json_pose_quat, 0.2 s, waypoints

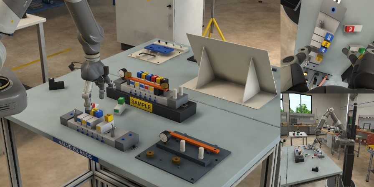R 461 61 125, 0 -1 -100, 73 69 0, 101, tips 0 -64 176, 30 123 158, 0 60 178, -30 122 160. Base. Camera -143 -1549 938, 41 81 -42, 89 -46 -2
{"arm": {"position": [0.461, 0.061, 0.125], "rotation": [0.002, 0.395, 0.919, -0.003], "gripper": 0.101, "thumb": [0.000, -0.064, 0.176], "index": [0.030, 0.123, 0.158], "middle": [0.000, 0.060, 0.178], "ring": [-0.030, 0.122, 0.160]}, "base": [0.000, 0.000, 0.000]}

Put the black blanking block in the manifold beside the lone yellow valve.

{"arm": {"position": [0.459, 0.114, 0.125], "rotation": [0.000, 0.284, 0.959, 0.000], "gripper": 0.100, "thumb": [0.000, -0.063, 0.176], "index": [0.030, 0.125, 0.157], "middle": [0.000, 0.061, 0.179], "ring": [-0.030, 0.126, 0.156]}, "base": [0.000, 0.000, -0.001]}
